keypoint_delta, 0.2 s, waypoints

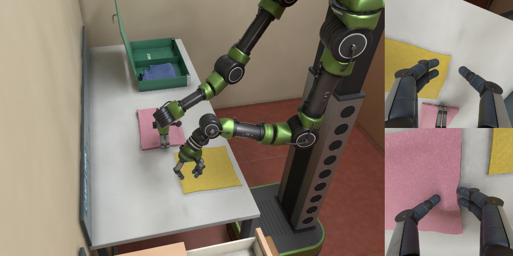R -128 1135 1237, -1 100 8, 19 8 -98, 34, tips 0 -25 144, 12 26 146, -12 26 146. L -7 1025 930, -5 100 -2, -92 -5 -40, 37, tips 0 28 146, 12 -27 147, -12 -27 147. Base. Camera 1953, 0 65 76, 100 -1 0

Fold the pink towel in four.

R501502503506503466493497532t500526489i500479493m500478493 L500500500504500502496500498t500500500i500500500m500500500 B500500500
